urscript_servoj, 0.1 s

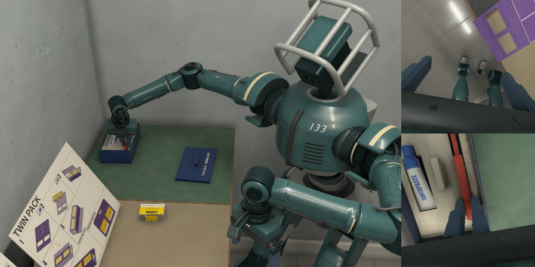R joints 69 84 -86 66 -99 80 116, 331 -688 67, -17 -20 -97, -75 66 0, 12. L joints 100 41 -85 98 -81 100 -122, 467 178 257, 0 0 -100, 0 -100 0, 110. Torso joints 390. Base. Camera 1006 687 1061, -51 -67 -54, -79 62 -2
servoj([1.2053, 1.4665, -1.4938, 1.1546, -1.7354, 1.4016, 2.0247]) # right
rq_move(228) # right
servoj([1.7436, 0.7134, -1.4855, 1.7030, -1.4123, 1.7484, -2.1302]) # left
rq_move(0) # left
set_torso([0.390])
set_base([0.000, 0.000, 0.0000])

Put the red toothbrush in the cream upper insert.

servoj([1.1972, 1.4626, -1.4973, 1.1501, -1.7320, 1.3905, 2.0258]) # right
rq_move(255) # right
set_base([0.000, 0.000, -0.0003])
